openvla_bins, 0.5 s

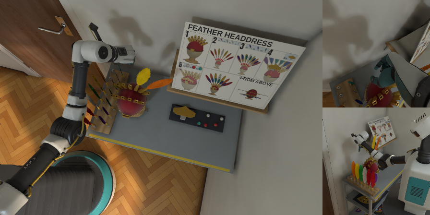R -162 -223 921, -14 10 98, 93 -33 17, 12, tips 15 28 124, 15 66 125, 6 44 74, -10 40 66, -21 39 60. Base. Camera 1171, 1 -28 -96

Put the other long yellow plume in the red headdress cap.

125 130 125 128 128 128 31 128 128 128 128 128 128 128 128 128 128 128 128 128 128 128 80 201 133
